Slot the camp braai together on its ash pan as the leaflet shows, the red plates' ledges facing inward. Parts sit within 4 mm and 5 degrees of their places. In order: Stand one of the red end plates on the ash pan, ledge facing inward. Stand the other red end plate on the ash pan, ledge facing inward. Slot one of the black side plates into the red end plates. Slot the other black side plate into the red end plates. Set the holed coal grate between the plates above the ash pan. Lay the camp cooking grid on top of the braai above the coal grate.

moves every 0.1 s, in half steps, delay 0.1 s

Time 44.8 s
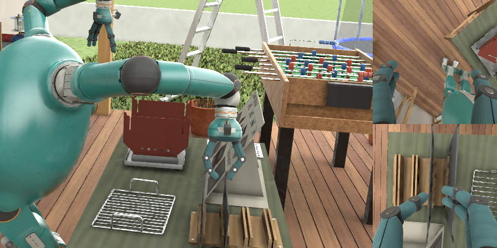C517 R535641601501595468400500497024t500479645i512520646m488521647e479572571 L422595805500600500568500427126t500575645i512426647m488426647e354568812

R514508472496510499500
R507502487
hold
R500500500500500500500
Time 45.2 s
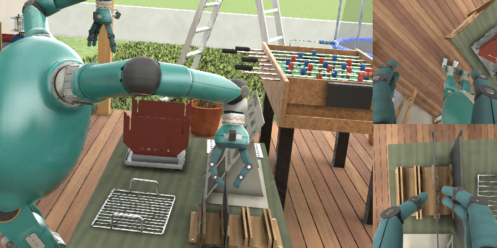C517 R537643595499594465400500504024t500479645i512520646m488521647e479573572 L422595805500600500568500427126t500575645i512426647m488426647e354568812

hold
R499504501t500503500i500497500m500496500
R500518503t500504500i500496500m500495500
R499534504t500504500m500495500
R497548503t500504501i500496501m500495500
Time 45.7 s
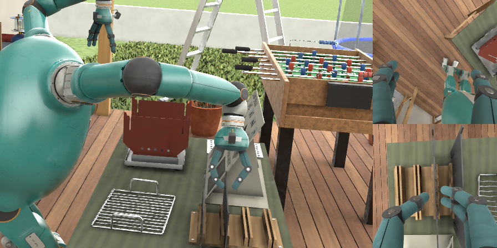C517 R537646595499594465400500504019t500482645i512518646m488517647e480573572 L422595805500600500568500427126t500575645i512426647m488426647e354568812

R499554501501500501500t500504501i500496501m500495500
R499544501t500505500i500496500m500495500
R500528500t500506500i500494500m500495500
R500512500t500506500i500494500m500494500
